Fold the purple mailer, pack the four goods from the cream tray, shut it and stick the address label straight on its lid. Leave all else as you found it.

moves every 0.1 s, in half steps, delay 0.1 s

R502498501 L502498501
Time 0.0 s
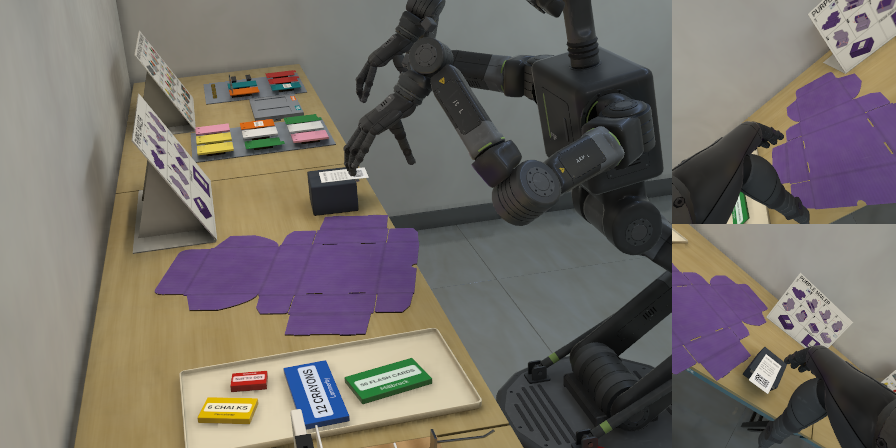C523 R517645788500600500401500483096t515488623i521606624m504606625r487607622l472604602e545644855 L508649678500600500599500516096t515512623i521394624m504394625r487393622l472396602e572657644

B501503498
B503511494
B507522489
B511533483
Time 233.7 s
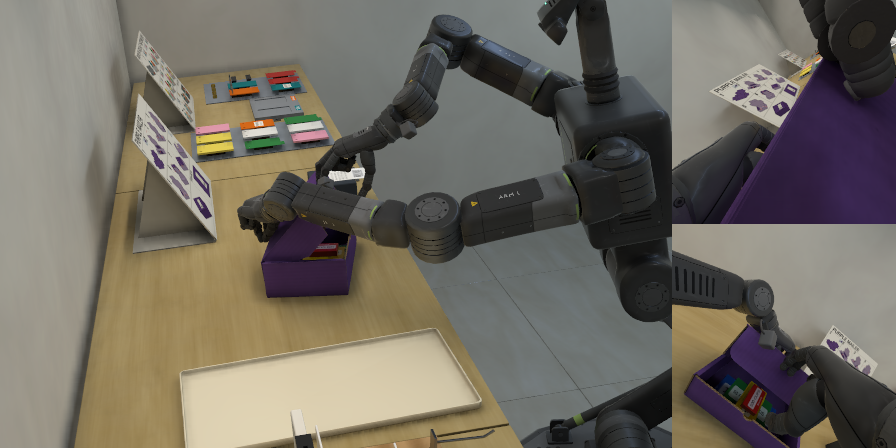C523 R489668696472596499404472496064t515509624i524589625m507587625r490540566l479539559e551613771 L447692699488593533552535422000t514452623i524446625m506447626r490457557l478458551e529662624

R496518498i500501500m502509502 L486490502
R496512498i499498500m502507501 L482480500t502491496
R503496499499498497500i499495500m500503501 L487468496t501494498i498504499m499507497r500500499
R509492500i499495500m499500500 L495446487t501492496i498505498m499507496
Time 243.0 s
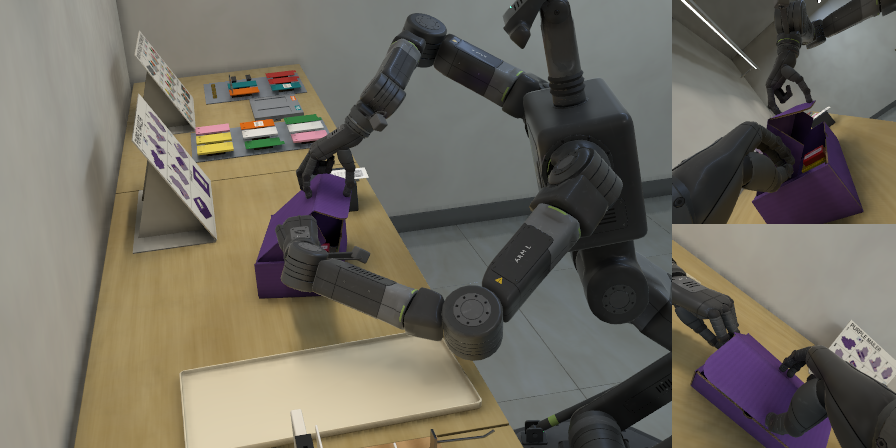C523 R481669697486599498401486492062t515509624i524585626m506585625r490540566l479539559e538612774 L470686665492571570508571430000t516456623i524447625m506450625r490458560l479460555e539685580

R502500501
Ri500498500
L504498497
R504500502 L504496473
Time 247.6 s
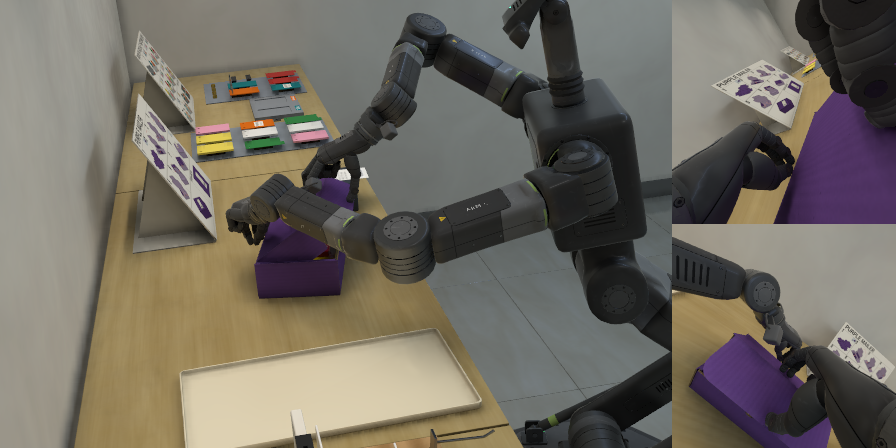C523 R482671697481598499402481492061t515509624i524584625m506585625r490540566l479539559e538611774 L441693699488594533553534422000t516456623i524447625m506449626r490458560l479460555e515664612

hold
R503508499499500515500
R503518499497500530500i500499500
R504526500497500539500t501500500
R502528501497500539500t501500500
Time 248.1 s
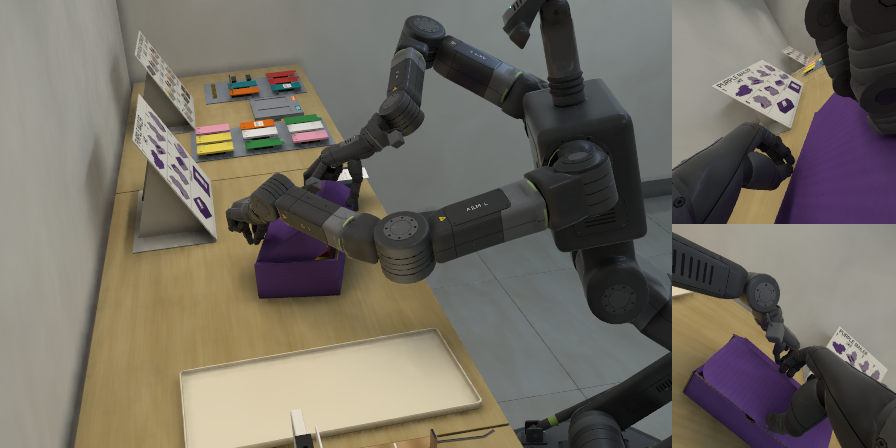C523 R482673696466594497406466493060t515509624i524583625m506585625r490540566l479539559e537614775 L441693699488594533553534422000t516456623i524447625m506449626r490458560l479460555e515664612

R498530499498500537500e479532492
R491532500498500532500i500501500e478534490
R482528500499500521500
R475524501498500508500
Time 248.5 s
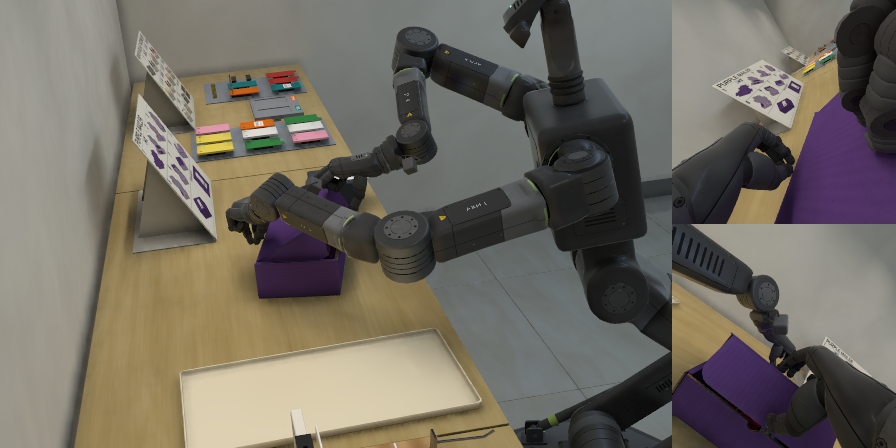C523 R480679696447585496415447493062t515508624i524584625m506585625r490540566l479539559e533620773 L441693699488594533553534422000t516456623i524447625m506449626r490458560l479460555e515664612

R475522501499500497500t501502501
R481520502501500489500
R489518499501500483500
R494514499501500479500t500505500 Lt501499499
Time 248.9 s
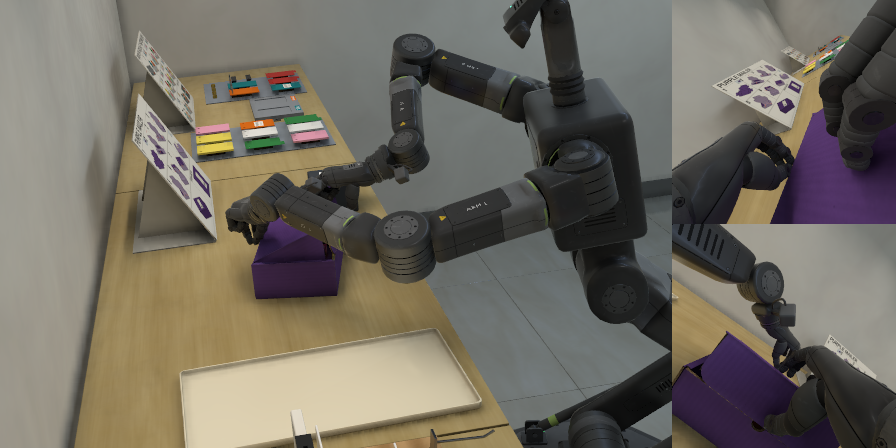C523 R476682697452588496413452493064t516506625i524584625m506585625r490540563l479539559e532622773 L441692699488594533553534422000t515455623i524447625m506448626r490458560l479460555e515664613

R496516500501500480500t500502500i500499500m500499500e500494496 Lt502494498i499504499m499504498
R496516500500500487500t500506500i500495500m500496500r500500502l500500499 Lt503489495i499507498m499507496r500500498l500500499
Rr500501500l500500498 Lr500499497l500500498
Rm500495500r500501499l501500497 Lm500506497
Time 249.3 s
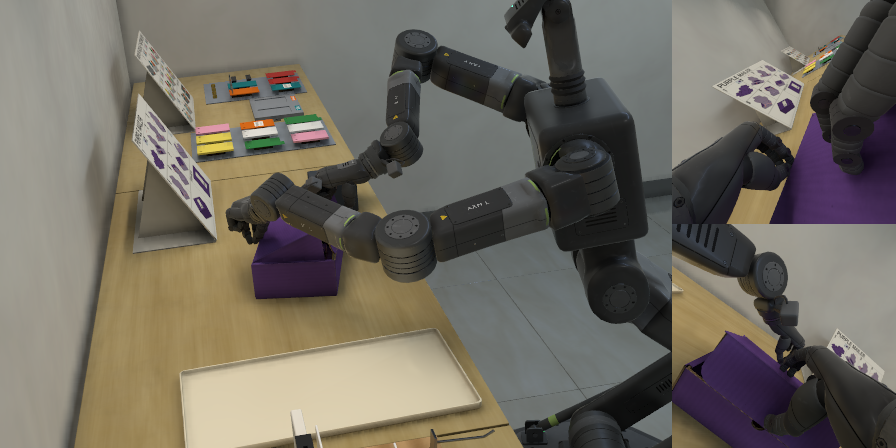C523 R476682696459591497409459493064t515506625i524585625m506585625r490541562l479539557e533620773 L441692699488594533553534422000t515453622i524448625m504449625r490457558l478460553e515664613

Rr500501498 Lt502493497i498504498m500505498r500499497l500499498
Rt500507500i500496500m500496500l500501498 Lt502491496i498505498m500507497l500499498
R500516500 Lm501506497
R500508500 Ll500499499
R499494497501500498500 Lt502490497m501506497
R497488496502500501500
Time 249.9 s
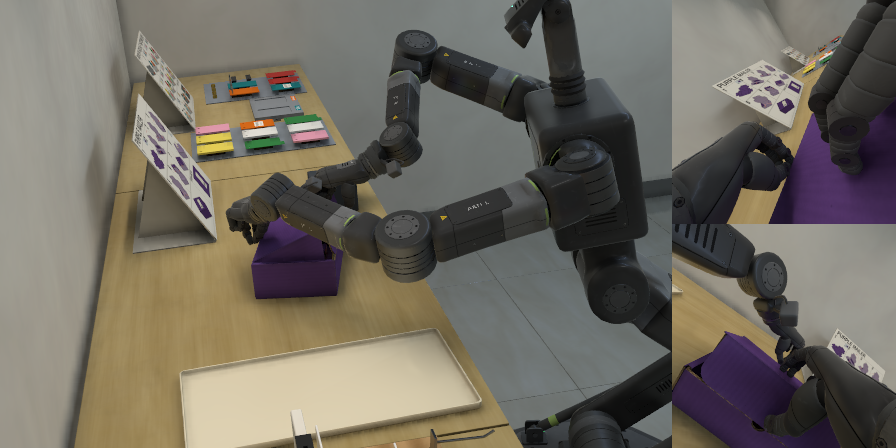C523 R476682696459591496409459493064t515505625i524584625m506585625r490541561l478540556e533620773 L441692699488594533553534422000t515453622i524447625m505450625r490457556l478458551e515664613

R495488497
R492494498501500498500t501509500i500497500m500498500l501500499 Lm500507496
R485502499500500496500i500497500m500498500r499500499
R485508499i500497500m500498500
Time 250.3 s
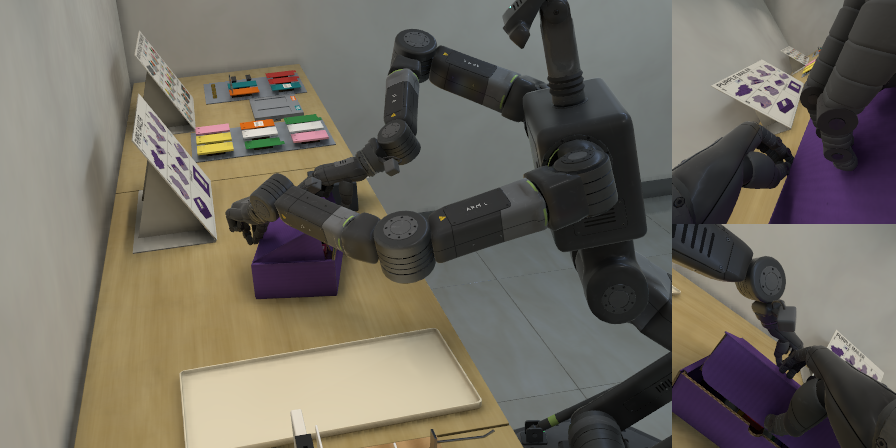C523 R474681696459591497409459493059t515507625i524581625m506581625r490541560l479540555e533620772 L441692699488594533553534422000t515453623i524447625m506449625r490457556l478458551e515664613

R493514501500500500500t501507500r500501498l500500498
R502516501t501505500i500499500r500501499l500500499e495506496
R504518500501500494500t501504500m501500500 Lt501499499i499502499m500503499r500499498l500499499
R505514498501500489500t501503500r500500502l500500501 Lt501501500i500501500m500501500r499500500l501500500
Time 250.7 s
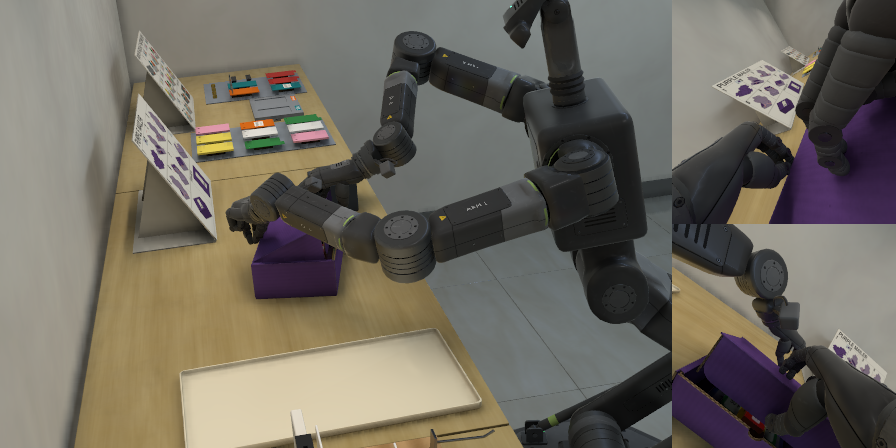C523 R473683696459591497409459493059t515507625i524581625m506581625r490542559l478540554e532621772 L441692699488594533553534422000t515453623i524447625m506449625r490457556l478458551e515664613

R503508499i500500501r500499503l500500502 Lr500501502l501501502
Rt500503500i500501500l501499502 Lt501501500m499502499r500502504l501502503
Rm500499500r500499502l501499502 Lm499502499l501502503
Rr500500502l501499502 L503500499t501496498i499504498m499504498r500501502
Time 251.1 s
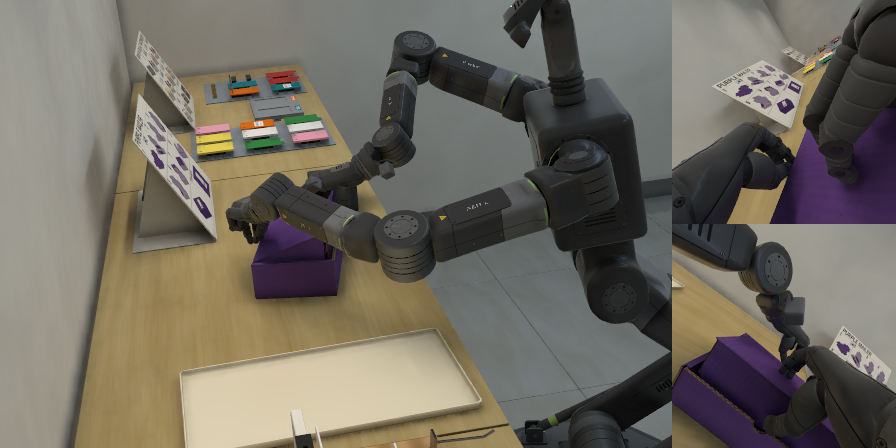C523 R474684696463593497407463493062t516504624i524581625m507582625r490541562l479540556e532621772 L441692699488594533553534422000t516453623i525446626m505449626r490458558l478459553e515664613

Rr500500502 Lt502491496i498506497m500506496r500499500
R504502502t500506500 Li498506497r500499498l500499499
R515500505500500500500i500499500 Lt501498498i499503499m500502498l500499498
R526498510501500503500t500507500r500500499l500501499 Lt501502500i500501500m500500501r500499498
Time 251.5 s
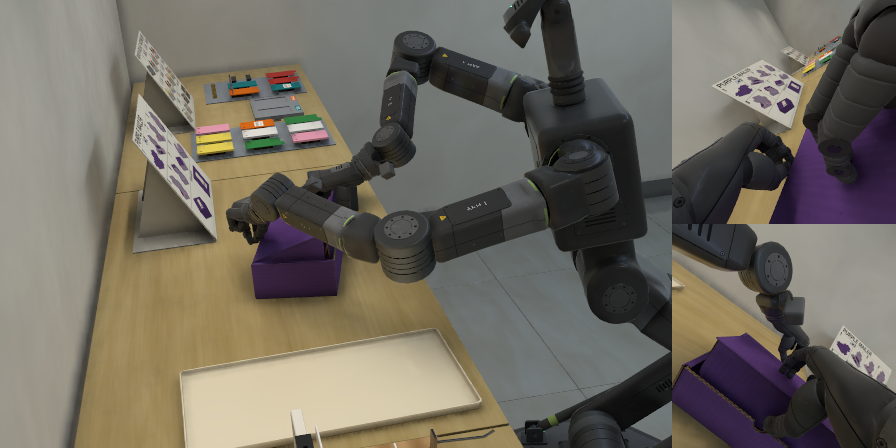C523 R475684697463593497408462493063t516505624i524583625m507584625r490541564l479539557e533621772 L441693699489594533553534422000t516453622i524446625m505450625r490458558l478459552e515664612

R532496513t499509500i500497500r500500498 Lt500502500r499500500l501500500
R533500509500500504500t499505500m499496499r500500497l500501498 Li500501500r500501502l500500501
R533508505500500509500t499499500i500501500m500501500r500499503l500499503 Lm500501499l500501502
R530518501499500515500i500502500m500502500r500499503l500499503e493514497 Lr500501502
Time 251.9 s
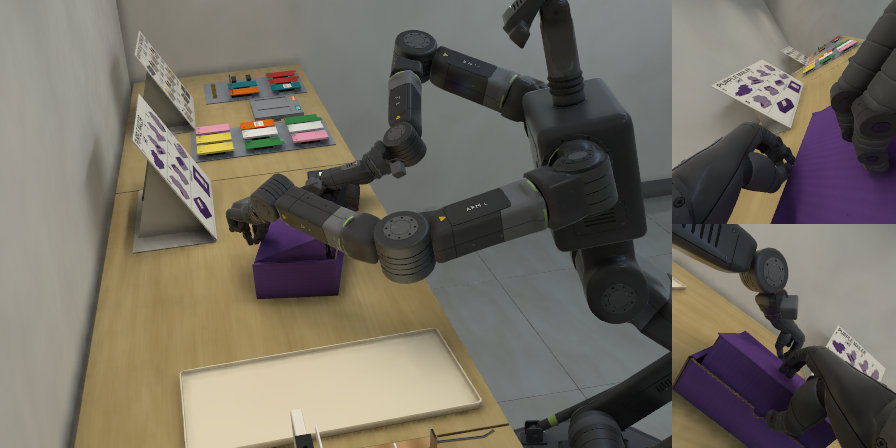C523 R481685698458591497410458493059t515511624i524584625m506585625r490540563l479539558e533621774 L441693699488594533553534422000t516455622i525446626m505450626r490459559l478460554e515664612

R527528499499500517500i500503500r500500504
R523534498499500517500i500500501 Ll501500501
R520538496498500513500 Li499501499
R514536498
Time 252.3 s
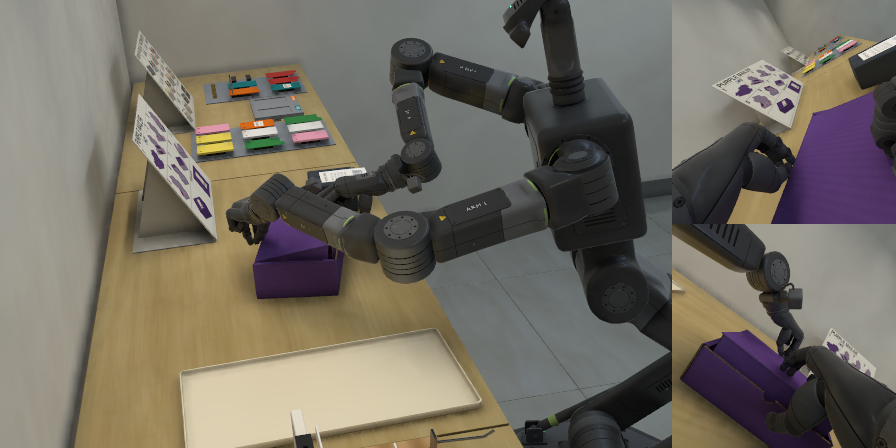C523 R484691698448586496415448494063t515509624i524587626m506587625r490540566l478539559e531627773 L441693699489594533553534422000t516455622i524447625m505450625r490459560l479460555e515664612

R512530499500498504500i499497500m500497500
R507522499e494514495
Ri500497500m500496500
Li499502500
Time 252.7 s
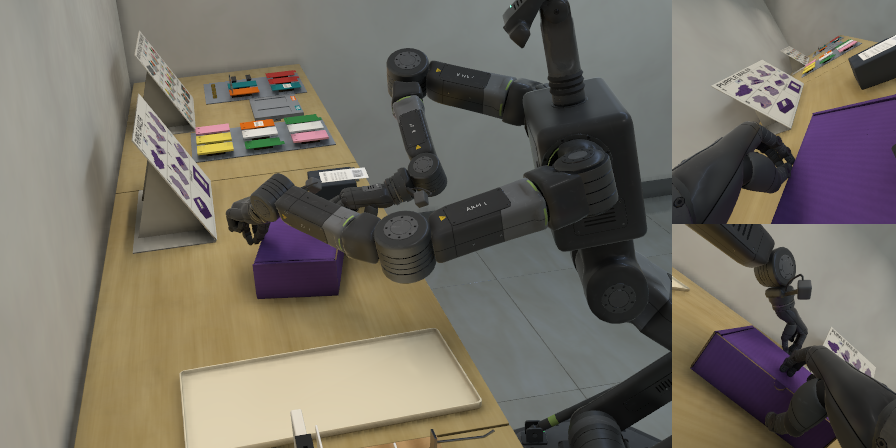C523 R485695698447585496416447493062t515509624i523585626m506586625r490540566l478539559e529630772 L441693699488594533553534422000t516455622i524446625m505450625r490459560l479460555e516664612

Ri500498500
Rm500497500 Lm501501500
Lt500499500
R502490501m500497500 L494490499
R502480501 L481482498m500501499
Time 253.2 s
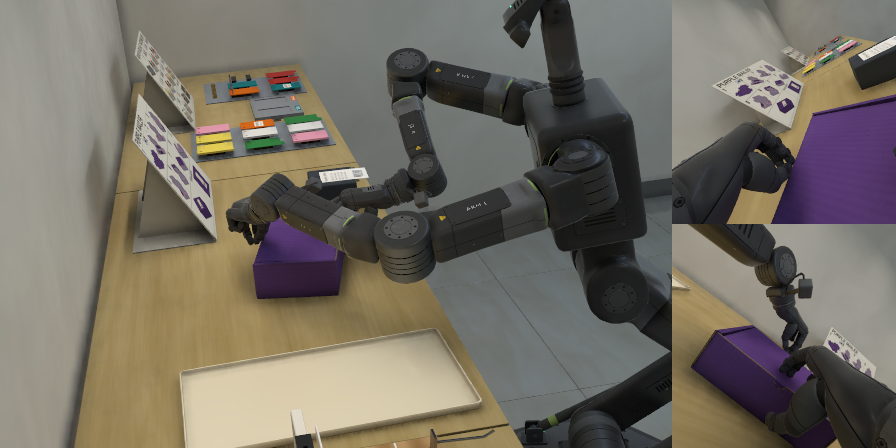C523 R485695698447585496415447493060t515509624i523584626m506585625r490540566l478539559e529630772 L441693699488594533553534422000t516455622i524447626m506450626r490459560l479460555e515664613

R502470501i500501500m500499500 L477474498t500499500i500502499
R502466501m500501500 L483474499
R501464503499504502500m500502500e507476503 L494472495497504501500
R501462507501506503500 L502468490494508499500
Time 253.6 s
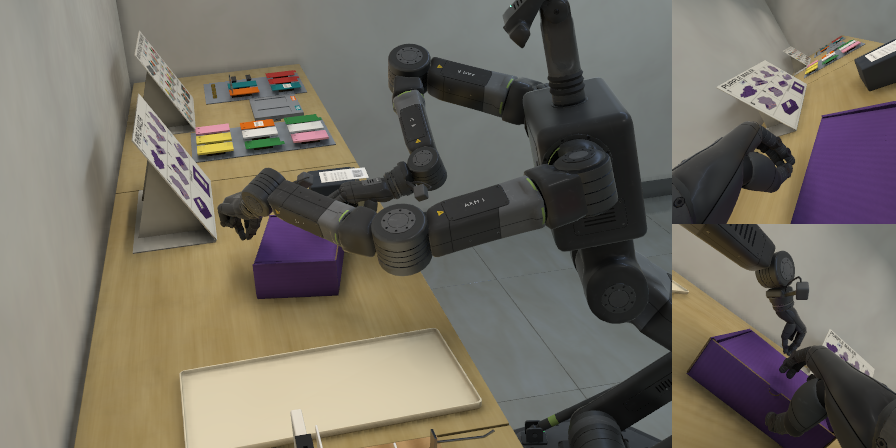C523 R485689698447585496416447494060t515509624i523584626m506584625r490540566l478539559e531626773 L437688699489594532553533422000t516455622i524447625m505450625r490459560l479460555e514661616

R499460517500508504500 L511466481492512498500
R497456530500508504500 L518466471490512498500
R495454542500508504500e528476535 L525464457490512498500e498486490
R495454553500508504500e535474543 L534462447488512497500e506476461
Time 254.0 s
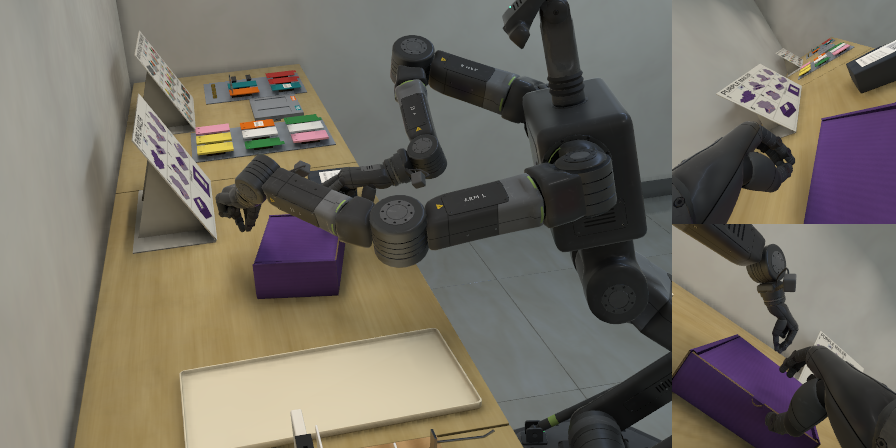C523 R484680704445583499417445498060t515509624i523584626m506585625r490540566l478539559e534622777 L439681693493596527546527416000t516455622i524447625m505450625r490459560l479460555e514657615

R493452561500508504500e542476551 L544460437490514498500e510474443
R493454570501508503500e549482559 L552464427489514495500
R490448573500508504500e555484562 L555458426491512496500m500501500
R491456569500508504500e551490555 L555462431493510497500
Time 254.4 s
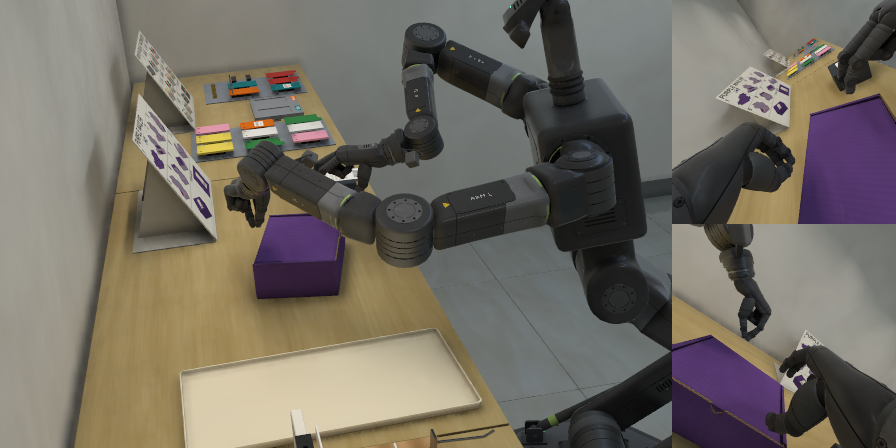C523 R482672715443582502418443502060t515509624i523584626m506585625r490540566l478539559e544617788 L447675681496598522540521411000t516455622i524447625m505450625r490459560l479460555e517653602

R495464553 L546472446495508497500
R497476534 L531480464496506498500
R499488517500502500500 L517490484
hold
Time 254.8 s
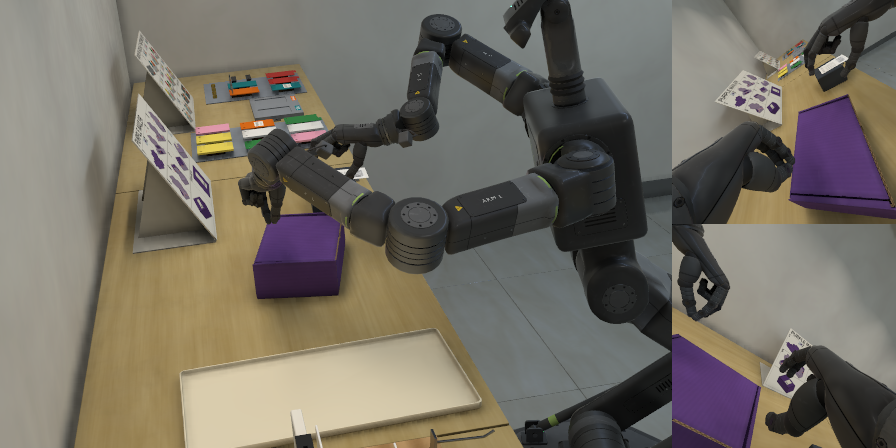C523 R481666725442581503419441505060t515509624i523584626m506585625r490540566l478539559e551617795 L455670671498598518536518408000t516455622i524447625m505450626r490459560l479460555e520652594

L503498499
hold
hold
R498504546500496504500t500505500i500496500m500495500 L500494504
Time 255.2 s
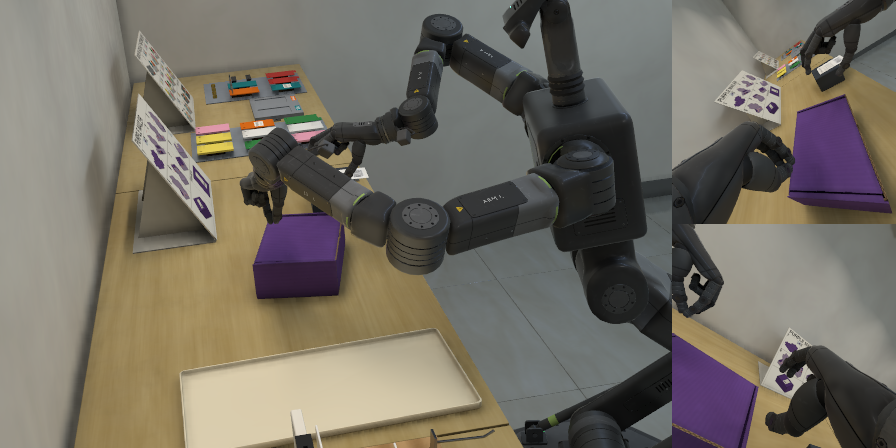C523 R481666725442581504419441505060t515509624i523584626m506585625r490540566l478539559e550617795 L455670671498598518536518408000t516455622i524447625m505450626r490459560l479460555e520652594

R495512590500492509500t500510500i500491500m500490500e575544580 L496492509
R500518622498492513500t500512500i500489500m500488500e603576600 L495490515498500499500
R508516619498492513500t500511500i500488500m500488500e614586592 L497490516
R519518618498492513500t500508500i500494500m500495500 L496490513
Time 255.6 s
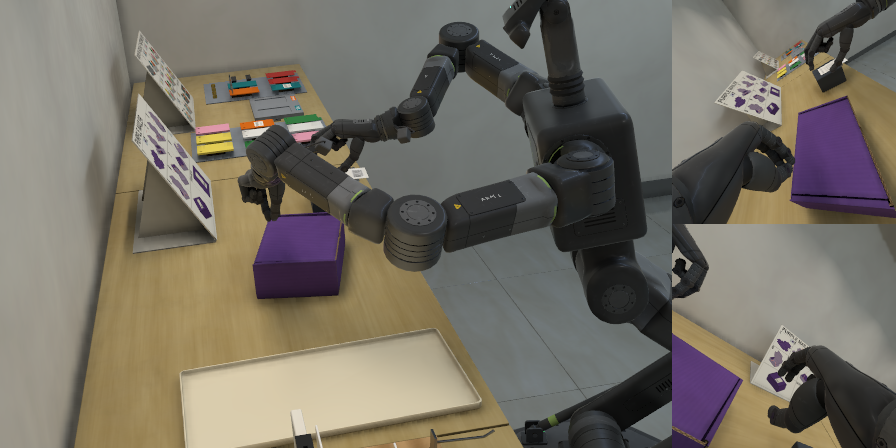C523 R480669748435576500424435501034t515522624i523571626m506571626r490540566l478539559e568629811 L454668674499598518536517408000t516455622i524447625m505450626r490459560l479460555e519650597

R530516614501490512500t500502500i500495500m500496500 L495492511
R544516607501490512500i500498500m500499500 L495492511
R554514605499492511500t500505499i500495499m500495499r500500499 L495490511
R566514598499494511500t500501500i500499500m500499500r499500500 L495490511
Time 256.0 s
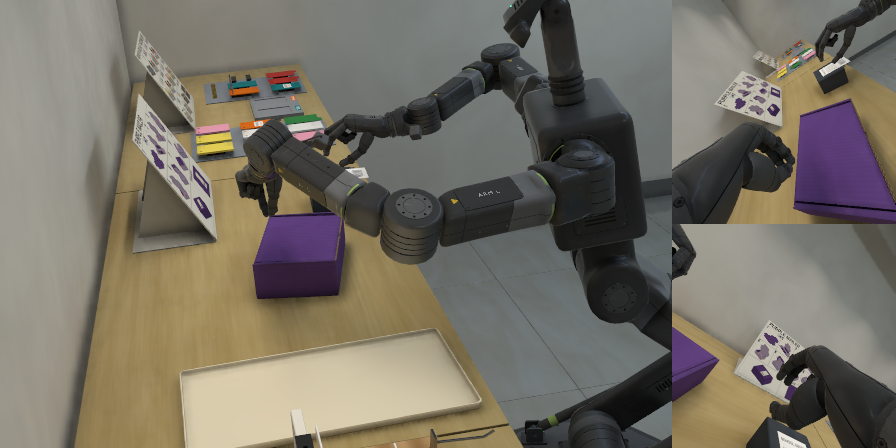C523 R489673770430571496429430496027t515525624i523567625m506567625r490540566l478539559e598645821 L453667676499598518536517408000t516455622i524447625m505450626r490459560l479460555e517649600

R574512591499494511500t500505499i500497499m500497499 L493490510
R584512580500492509500t500499500i500502500m500502500r500500501 L493492510m499500499
R587510573498494508500 L494490508
R586508561499494506500 L495492506
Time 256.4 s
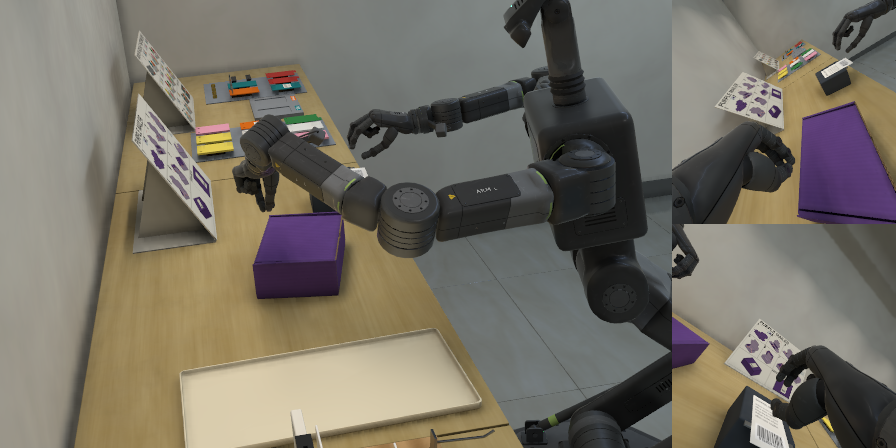C523 R503675784426567493433426494027t515526624i523568625m506568625r490540566l478539559e628658817 L451666678499598518536517408000t516455622i524447625m505449625r490459560l479460555e516648603

R579506549499496506500 L497492507t501500500m500501500
R560504533500496504500 L497496505
R539500521 L499496502500498500500
R518500509 Lm501501499
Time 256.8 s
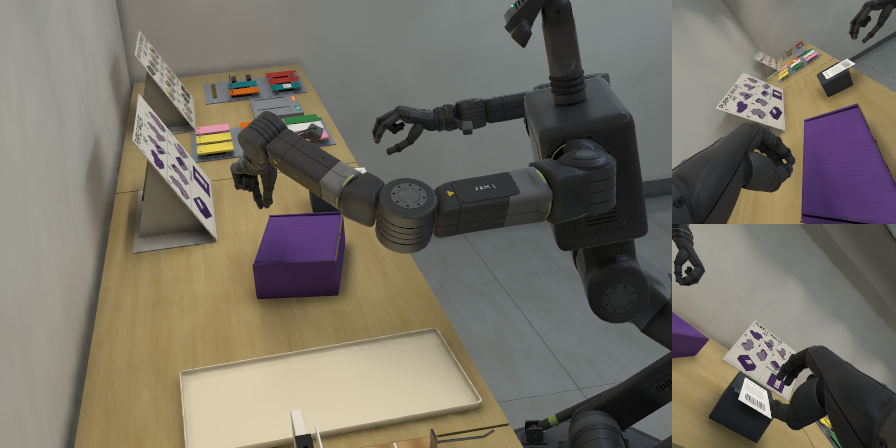C523 R515676792424564491436423492028t515525624i523568625m506569625r490540566l478539559e644660810 L451665680499598518536517408000t516455623i524447625m505450626r490459560l479460555e516647605

hold
R501498498 L501498498
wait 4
R500496496
hold
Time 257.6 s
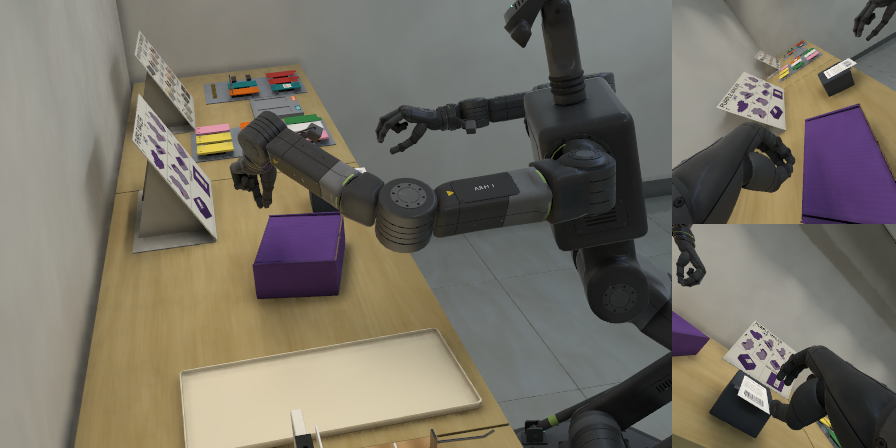C523 R516676792424565491436424492028t515525624i523568625m506569625r490540566l478539559e644660809 L450665680499598518537517408000t516455623i524447625m506450625r490459560l479460555e516647605

L502498496
hold
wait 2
R496524494
R491550491
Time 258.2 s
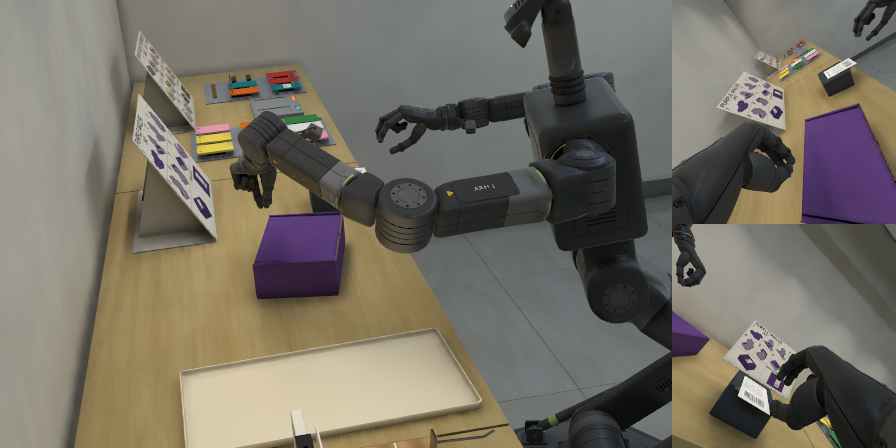C523 R515676792424565491436424492028t515525624i523568625m506569625r490540566l478539559e644661809 L450665680499598518537517408000t516455623i524447625m506450625r490459560l479460555e516647605

R485560489500502500500
R483552490
R477542491
R474534494
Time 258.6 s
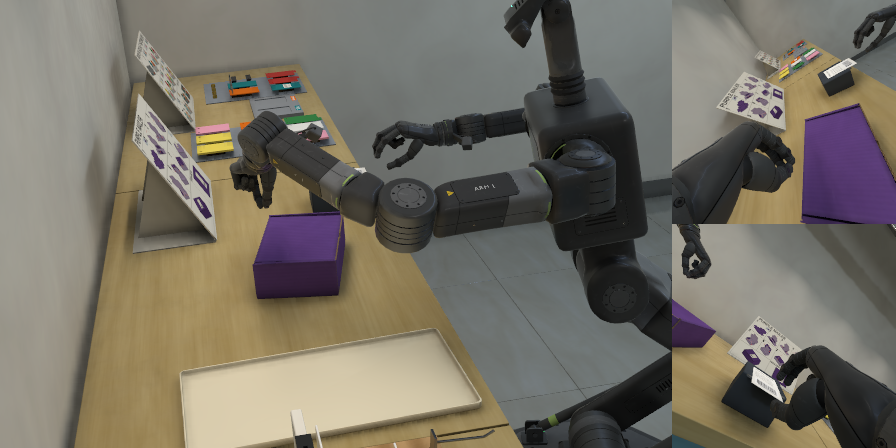C523 R511689790424565492436424493028t515525624i523568625m506569625r490540566l478539559e640673808 L450665680499598517537517408000t516455623i524447625m506450625r490459560l479460555e516647605

R471520495
R471510495
R474500494
R478498496e472498513
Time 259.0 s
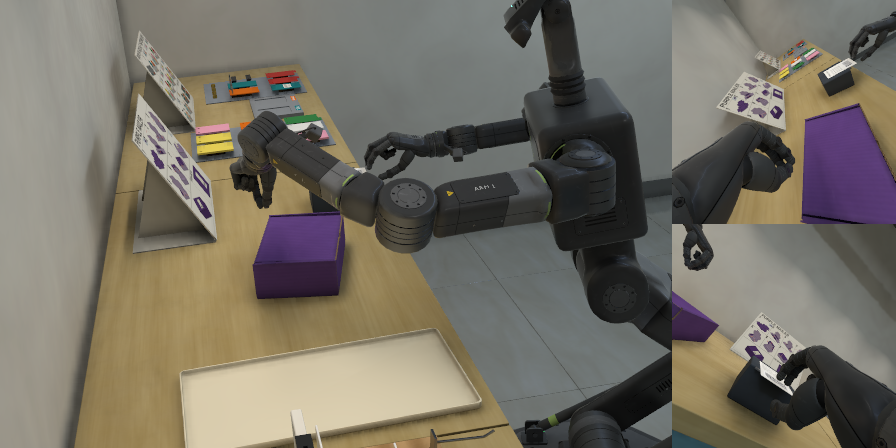C523 R505692789424565492436424493028t515525624i523568625m506569625r490540566l478539559e634676810 L450665680499598517537517408000t516455623i524447625m506450625r490459560l479460555e516647605

R479498497e474482518
R479498499500502500500e467454528
R478498496e460440532
R479496492499500502500e460446528 Lm500502499
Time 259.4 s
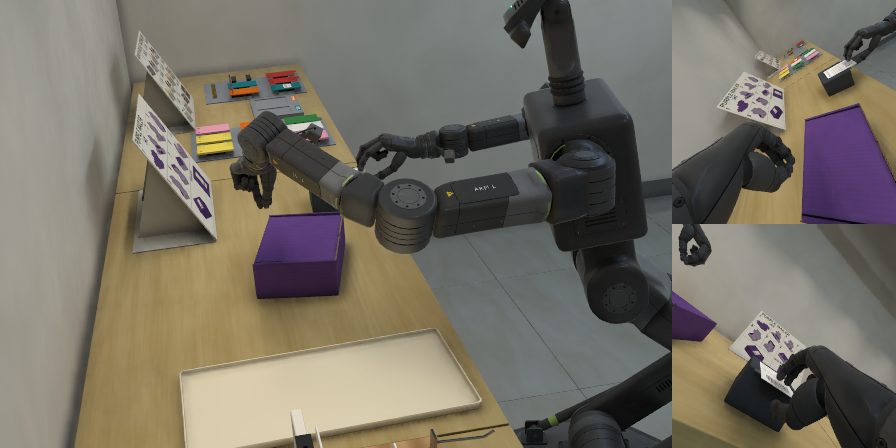C523 R501692789424565492435424493028t515525624i523568625m506569625r490540566l478539559e627669815 L450665680499598518537517408000t516455623i524447625m506450625r490459560l479460555e516647605

R487496494
hold
R501496498
hold
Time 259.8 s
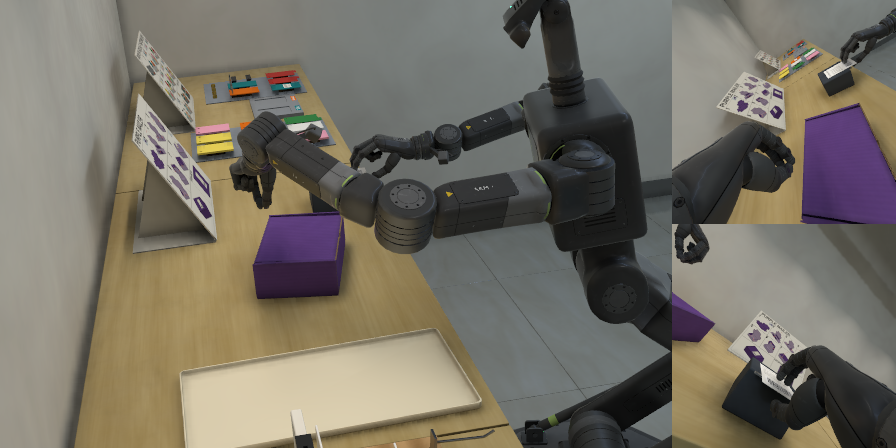C523 R499692789424564492436423494028t515525624i523568625m506569625r490540566l478539559e624665817 L450665680499598518537517408000t516455623i524447625m506450625r490459560l479460555e516647605

Rm500499500
Rt500504500i500496500m500495500
hold
Ri500496500m500495500
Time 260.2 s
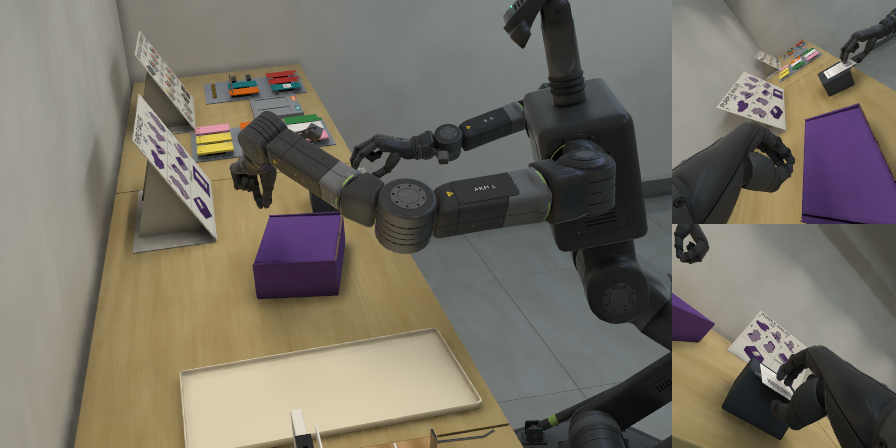C523 R499692789424564492436423494022t515528624i523566625m506565625r490540566l478539559e624665817 L450665680499598518537517408000t516455623i524447625m506450625r490459560l479460555e516647605

Rt500503500i500496500m500495500
Ri500496500m500495500
Rt500503500i500495500m500495500
Rt500503500i500495500m500495500
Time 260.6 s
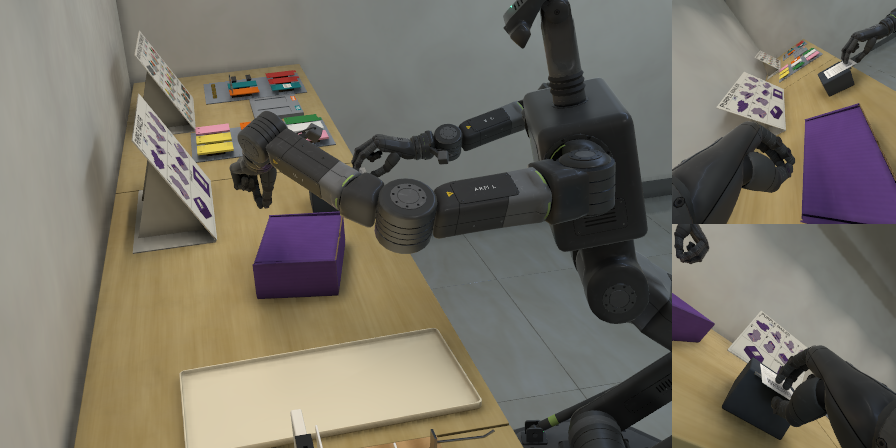C523 R499692789424564492436423494014t515531624i523561625m506559625r490540566l478539559e624665817 L450665680499598518537517408000t516455623i524447625m506450625r490459560l479460555e516647605

Rt500503500i500495500m500495500
Rt500503500i500495500m500501500
Rt500503500i500495500m500501499
Rt500503500
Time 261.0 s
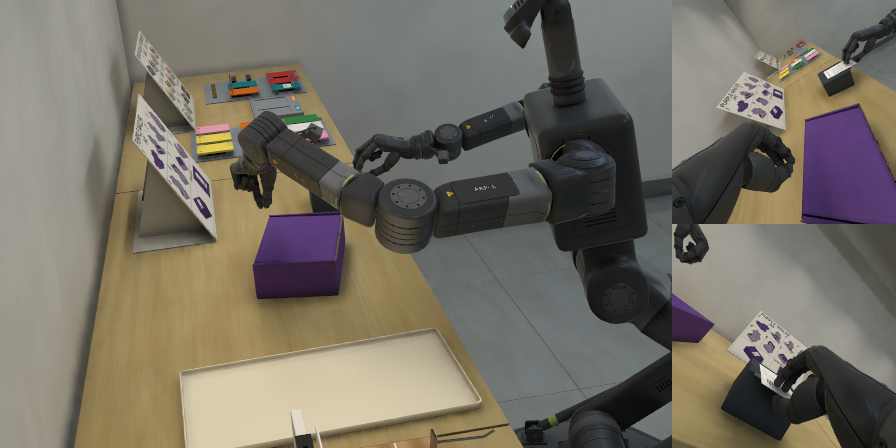C523 R499692789424564492436423494008t515534624i524556626m506558625r490540566l478539559e624665817 L450665680499598518537517408000t516455623i524447625m506450625r490459560l479460555e516647605

Rt500504500i500500499
Ri500500499
Rt500502499i499496499
Rt500505498i499493498m500498499r500500498l501500499
Rt500507498i498491498m500497499r500500497l501500497
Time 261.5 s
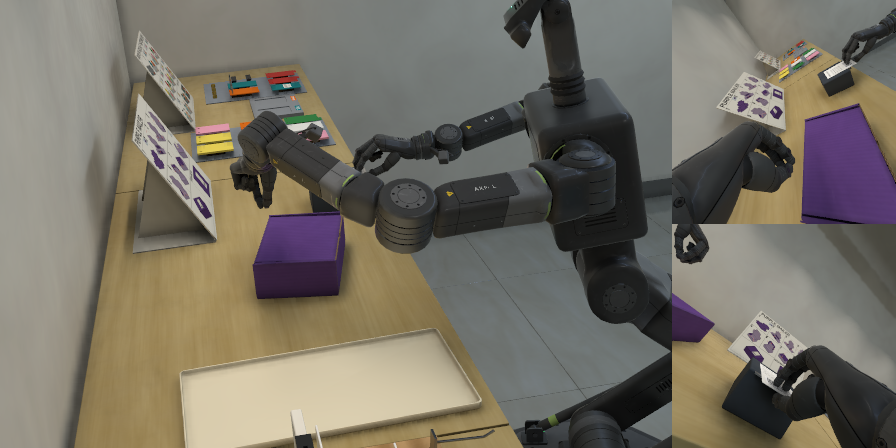C523 R499692789424564492436423494007t515535624i524556626m506559625r490540566l478539559e624665817 L450665680499598518537517408000t516455623i524447625m506450625r490459560l479460555e516647605

Rt500506498i499493498
Rr500500497
Rr500500497l500501498
hold
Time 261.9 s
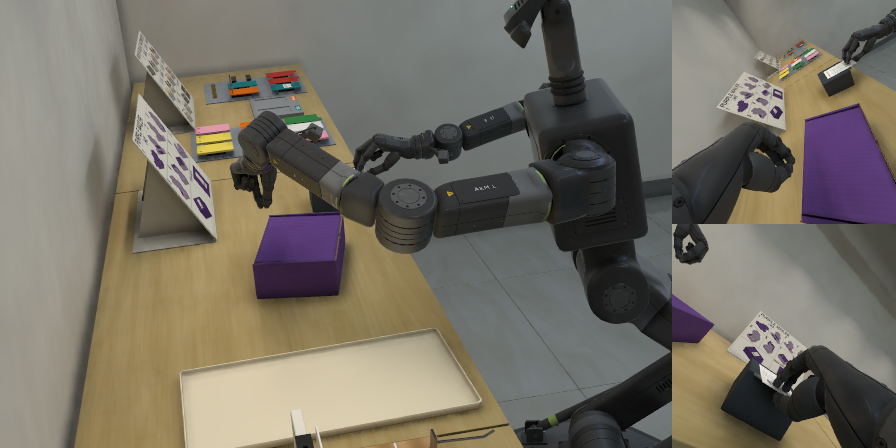C523 R499692789424564492436423494004t515537623i524555626m507557624r490540563l479539556e624665817 L450665680499598518537517408000t516455623i524447625m506450625r490459560l479460555e516647605

Rt501505498i498493497m499498499r500501498l500501498
R503498499t501506498r500501498l500501498
R505488498t501508498i498492497m500497499r500501497
R505476498m500497499l500501498
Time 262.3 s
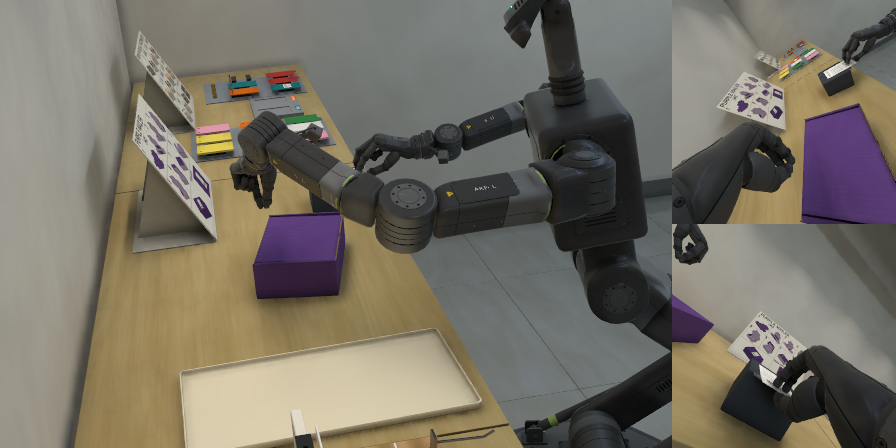C523 R499691789424564492436423494002t516538623i524555626m506556624r490541560l479541554e625665817 L450665680499598518537517408000t516455623i524447625m506450625r490459560l479460555e516647605

R506464496t500505499i498491497r500501497l500501498
R508456497t500505498m500498499
R507448499r499501498
R504444500i499496499r499501499l500500499
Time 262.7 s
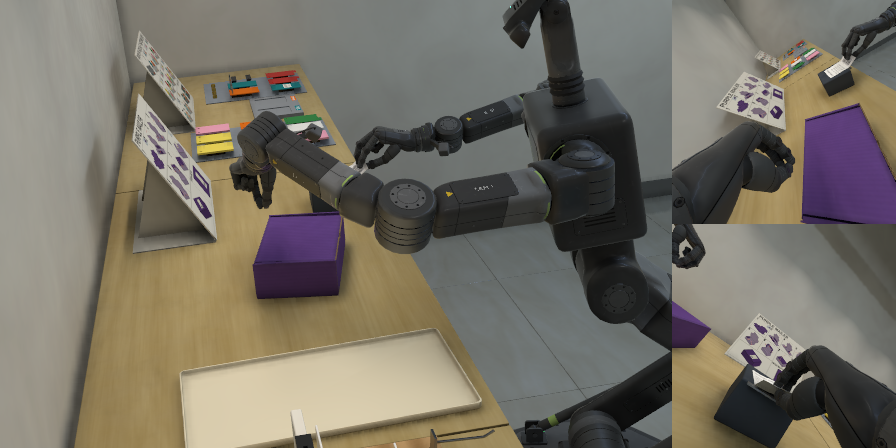C523 R500685789424564492436423494000t515540623i523550624m506554623r490542557l478542552e626659817 L450665680499598518537517408000t516455623i524447625m506450625r490459560l479460555e516647605

R502436496m500498499
R502430496
R497422496
R492424494
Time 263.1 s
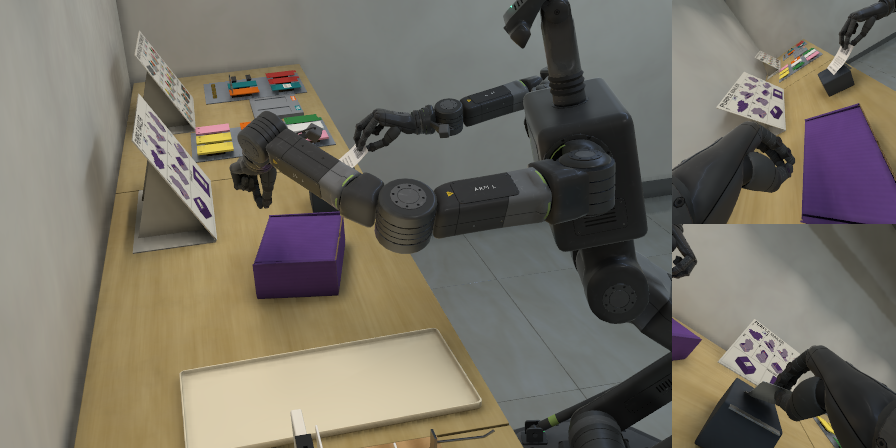C523 R500671789424565492436424494000t515540623i523550625m506554623r490543556l478542551e626651818 L450665680499598518537517408000t516455623i524447625m506450625r490459560l479460555e516647605

R482450478
R470476457502504501500
R454492425
R446496404500504500500
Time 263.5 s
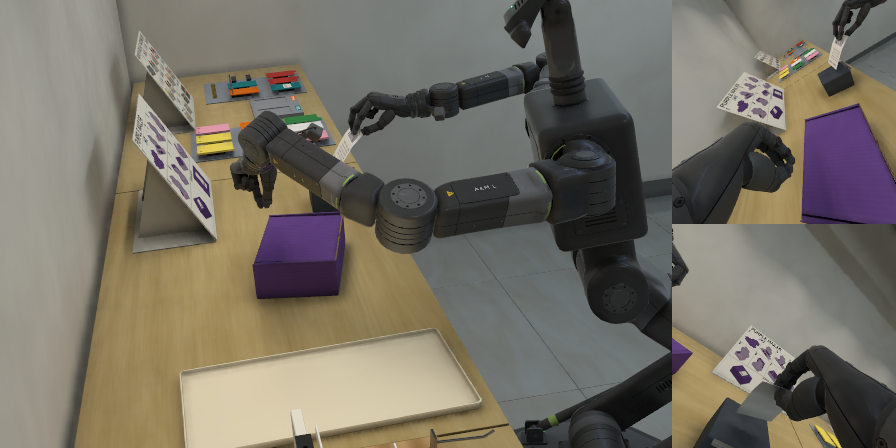C523 R495665783424565493436424494000t515540623i523550625m506554623r490543556l478542551e616647820 L450665680499598517537517408000t516455623i524447625m506450625r490459560l479460555e516647605

R448496395500506500500
R453496398
R459496401501506503500
R462496402
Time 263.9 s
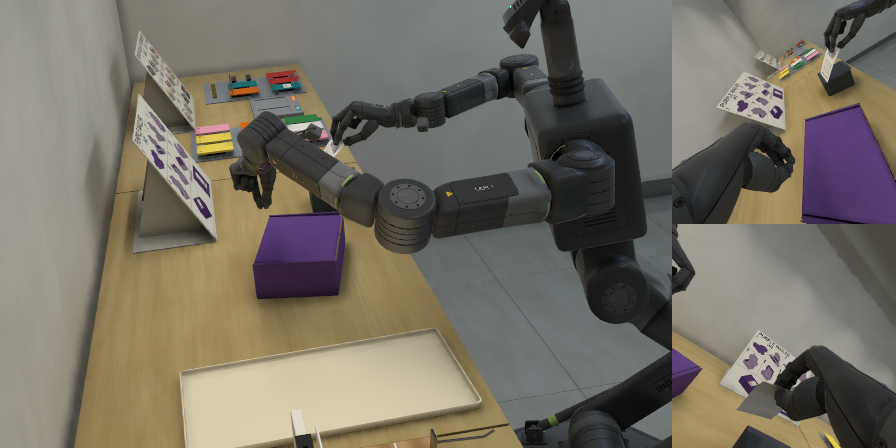C523 R484665761424565496436424496000t515540623i523550625m506554623r490543556l478542551e592650821 L450665680499598517537517408000t516455623i524447625m506450625r490459560l479460555e516647605

R467498402500506500500e374506471
R470498404500506500500
R475496399500506500500
R479496399500506500500
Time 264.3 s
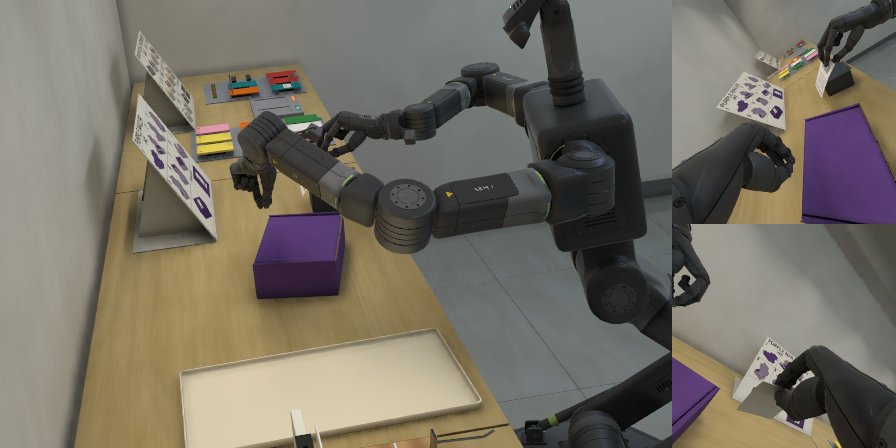C523 R478665745424564498436424498000t515540623i523550625m506554623r490543556l478542551e568652814 L450665680499598517537517408000t516455623i524447625m506450625r490459560l479460555e516647605

R482496398e389506431
R480498397502504501500e392504420
R474498392502506501500e393504409
R469498388500506500500e399508396
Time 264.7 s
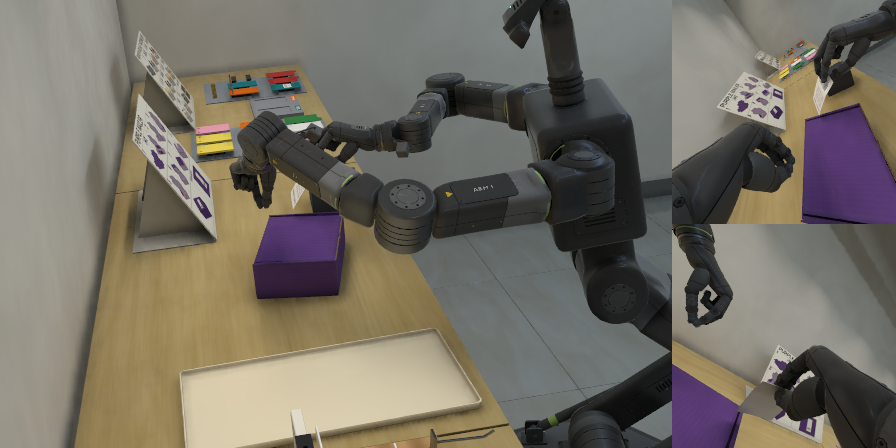C523 R472665722424565501435424501000t515540623i523550625m506554623r490543556l478542551e546653798 L450665680499598517537517408000t516455623i524447625m506450625r490459560l479460555e516647605

R463496392500506500500e411506393
R464498403e430504400
R476500435499504502500e456504430
R490504466
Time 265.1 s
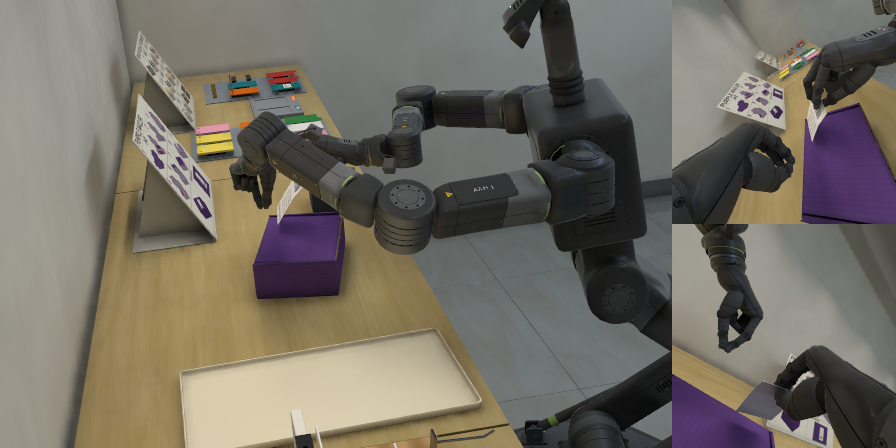C523 R466665704424565503435424503000t515540623i523550625m506554623r490543556l478542551e531654780 L450665679499598518537517408000t516455623i524447625m506450625r490459560l479460555e516647605

R498514490t500505499i500497499m499497499
R502522501500500500500
R502516501
Rt500506499m500497499
